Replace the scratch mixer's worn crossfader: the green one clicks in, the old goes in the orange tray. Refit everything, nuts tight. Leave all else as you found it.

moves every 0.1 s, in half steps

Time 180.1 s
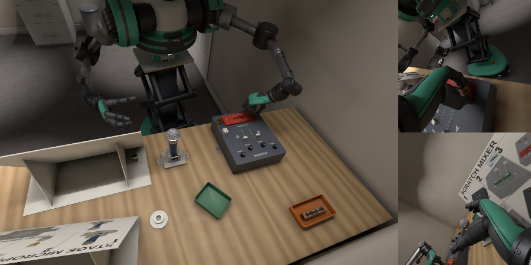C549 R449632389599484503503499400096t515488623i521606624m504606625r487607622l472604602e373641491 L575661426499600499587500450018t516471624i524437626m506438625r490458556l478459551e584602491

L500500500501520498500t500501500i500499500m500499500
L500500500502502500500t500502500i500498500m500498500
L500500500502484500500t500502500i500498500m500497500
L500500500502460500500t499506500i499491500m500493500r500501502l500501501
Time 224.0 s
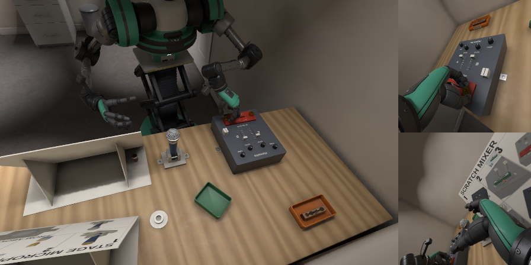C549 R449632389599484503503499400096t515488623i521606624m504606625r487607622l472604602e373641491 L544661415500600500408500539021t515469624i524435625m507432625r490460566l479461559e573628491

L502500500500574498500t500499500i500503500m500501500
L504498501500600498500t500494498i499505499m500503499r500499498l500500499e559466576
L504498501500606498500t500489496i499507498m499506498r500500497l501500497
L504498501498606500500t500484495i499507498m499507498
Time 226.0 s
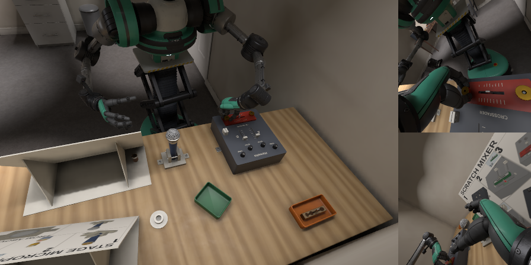C549 R449632389599484503503499400096t515488623i521606624m504606625r487607622l472604602e373641491 L546662415500600500572500430017t518468624i524437625m506434625r490457556l478458551e571609476

Lt500501500i500498500m500498500r500501500
L498498499500500500500t499502500i500498500m500498500e500490498
L500498500500484500500i500497500m500497500e510488508
L500500500500456500500t498507500i500494500m500495500r500501502l501500501
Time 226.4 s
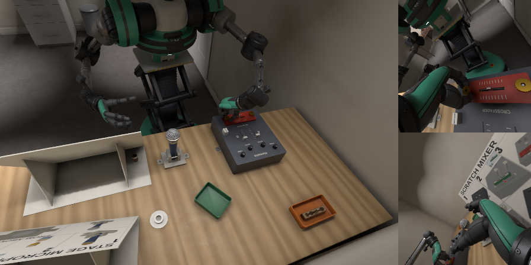C549 R449632389599484503503499400096t515488623i521606624m504606625r487607622l472604602e373641491 L545661415500600500570500428022t519470624i524434625m506432625r490458556l478459551e571607475

L498500500500420500500t497507500m500497500r500501506l501502505
L500500502500394500500m500499500r500501505l500501504
L502498501500382502500l500501503
L502496501499382502500r500500502l500500502
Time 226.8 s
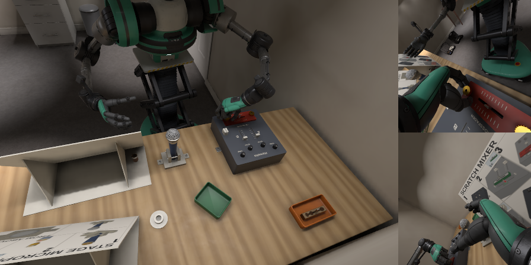C549 R449632389599484503503499400096t515488623i521606624m504606625r487607622l472604602e373641491 L545662415501600501600499490033t516477624i524429625m506429625r490460562l478460555e581611490

L500496500499382502500t499500500r500500502e549498601
L498498500499386502500r500500502l501500502
L498498500499396502500r500500502
L498498500499404502500r500500502l500500502
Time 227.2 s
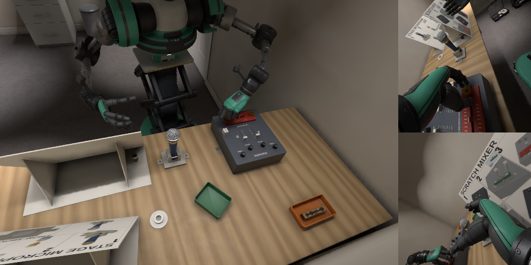C549 R449632389599484503503499400096t515488623i521606624m504606625r487607622l472604602e373641491 L545662415501600501575499566033t515477624i524429625m506429625r490460564l479461558e589610508

L496498501498406500500r500500502l500500502e507504539
L496498501498406500500e496538526
L498500500498402500500e481566509
L500502500500392500500
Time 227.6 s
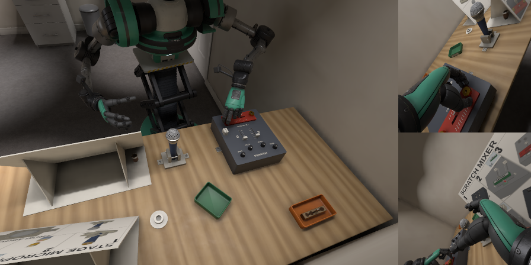C549 R449633389599484503503499400096t515488623i521606624m504606625r487607622l472604602e373641491 L544662416500600501515499599033t515477624i524429625m506429625r490460566l478461559e589616514

L502498500500384500500
L500498498500382500500
L498498499500388498500t500495500i500505500m501504501e456532418
L498500500501402498500
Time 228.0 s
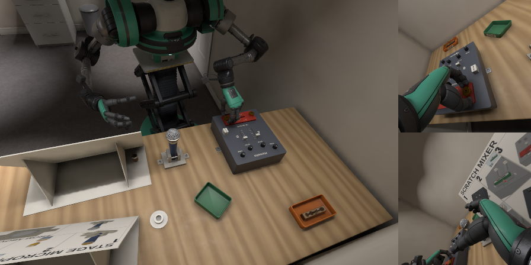C549 R449632389599484503503499400096t515488623i521606624m504606625r487607622l472604602e373641491 L544662415498600500436499577031t515476624i524430625m506430625r490460566l478461559e581625502

L498500500501420498500t500495500i500505500m500504500
L498500500502440500500t500495500i500505500m500506500
L500500502502462500500t500496500i500505500m500506500
L500500502501482498500t500496500i500505500m500501500
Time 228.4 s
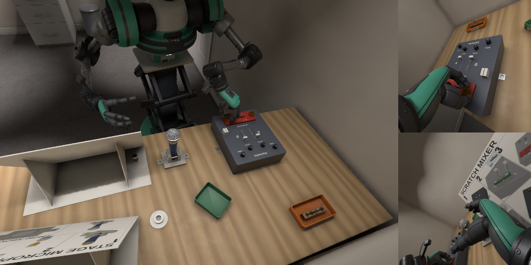C549 R449632389599484503503499400096t515488623i521606624m504606625r487607622l472604602e373641491 L544661415499600499409499541020t515471625i524437626m507435626r490460566l478461559e574629492

Lt500497499i499501500m500503499
Lt501491497i499504498m499506497r500500499l501500499
Lt501485495i498507497m499509496r500500497l501500497
Lt501488497i499506498m500507497
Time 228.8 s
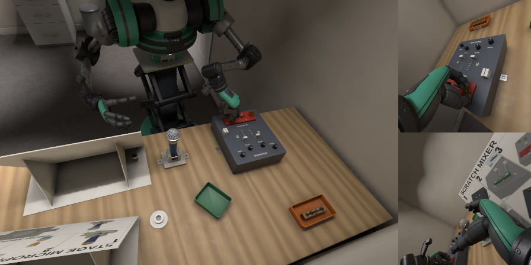C549 R449632389599484503503499400096t515488623i521606624m504606625r487607622l472604602e373641491 L544661415500600500408500539017t515469624i524437625m506436625r490460565l479461558e573629491

Lr500500497l501500497
L500500502r500500497l500500498
Ll500500498
L500500502r500500497l500500498
hold
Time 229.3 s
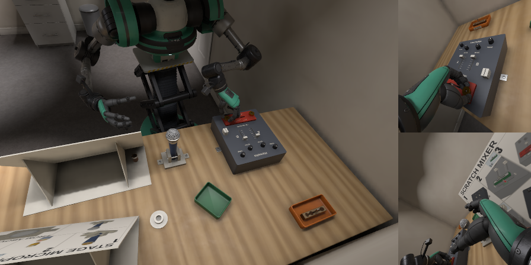C549 R449632389599484503503499400096t515488623i521606624m504606625r487607622l472604602e373641491 L544661415500600500408500539017t516469624i524437625m507436625r490460560l479461554e573629491

Lt500488496i499507498r500499497l500499498
L500500502500504500500t500487496m499507498l500499498
L500498502500540500500t500486496i498508498e529482528
L502498501500580500500t501484495m499509497r499499498l500499499
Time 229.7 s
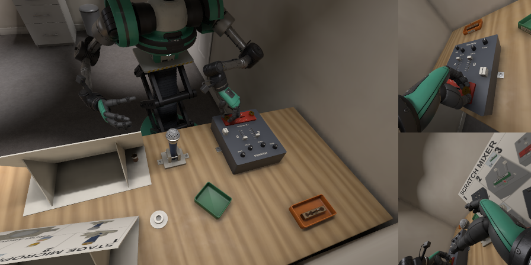C549 R449633389599484503503499400096t515488623i521606624m504606625r487607622l472604602e373641491 L544662415500600500417500556017t515469624i524437625m506436626r490459557l479459552e575628493

L502498501500602500500l500499499
L502498501500608498500t500484495m500508497r500499499e553462582
L502498500498608499500i499509497r500498499
L502498500498608500500
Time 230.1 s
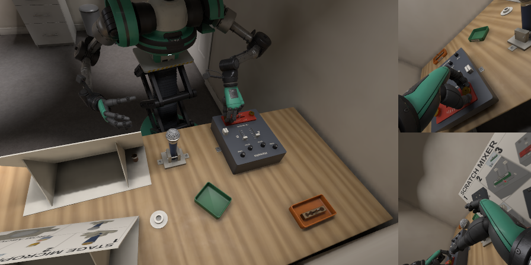C549 R449632389599484503503499400096t515488623i521606624m504606625r487607622l472604602e373641491 L544662416501600501481499598017t516469624i524438625m506437625r490457556l478459551e586621509

L504498499498606500500
L504498499498604500500e517466521
L504496499498600500500
L503498497498598500500
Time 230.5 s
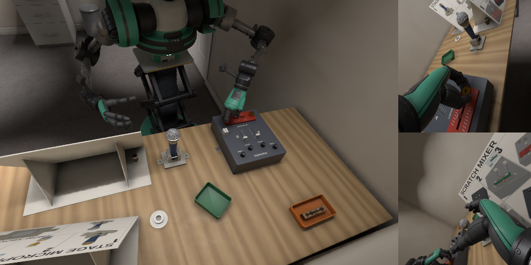C549 R449632389599484503503499400096t515488623i521606624m504606625r487607622l472604602e373641491 L544662416501600501553499585016t516469624i524438625m506437625r490457556l478459551e589614513

L503498497498600500500
L503498497498604500500
L503498497498606500500
L503498497500608500500e465496414
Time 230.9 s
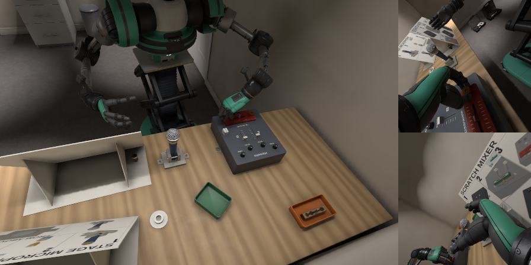C549 R449632389599484503503499400096t515488623i521606624m504606625r487607622l472604602e373641491 L545662416501600500597500526016t516469624i524438625m506437626r490457556l478459551e586616502

L501498498500608500500
L501498498500608500500t499485495e453474406
L501500498500602500500
L501500498500592498500t499485495i498508498
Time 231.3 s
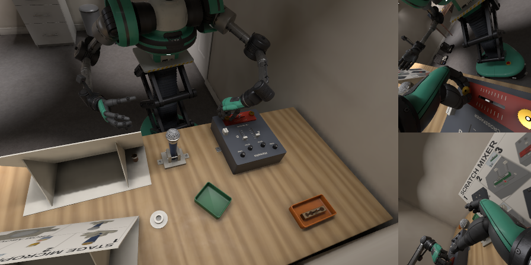C549 R449632389599484503503499400096t515488623i521606624m504606625r487607622l472604602e373641491 L545662416499600500588500452016t515468624i524438625m506436626r490457556l478459551e576612484

L500500500500574498500t500493498i499504499m500504499
L500498500501556498500t501500500i500499500m500501500e474472461
L500500500501534498500t501501500m500499500
L500500500500514500500t500501500i500498500m500498500
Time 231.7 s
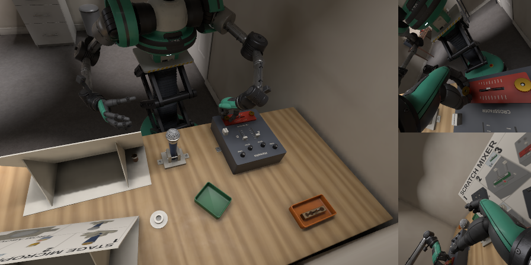C549 R449633389599484503503499400096t515488623i521606624m504606625r487607622l472604602e373641491 L545662415500600500566500425020t516471624i524436625m506435626r490457556l478459551e570608475

L500500500500496500500t500502500i500498500m500498500
L500498500500480500500t500503500i500497500m500497500
L500498500500448500500t499506500i500494500m500494500r500501502l500501503e528502532
L500500500500412500500m500495499r500502506
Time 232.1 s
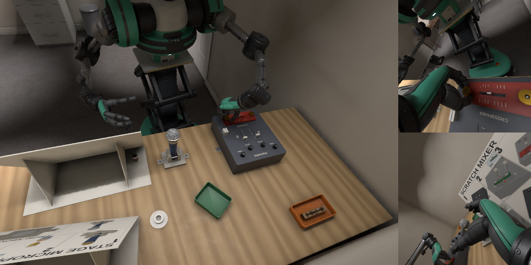C549 R449632389599484503503499400096t515488623i521606624m504606625r487607622l472604602e373641491 L545662415501600500584499445029t515475624i524432625m506430626r490458557l478459553e573608478

L500498502500390500500m501497499r500502504l501502506
L500498502499382502500r500503504
L502496500499382502500r500502504l500500503
L500496500499382502500i499500500l500500502
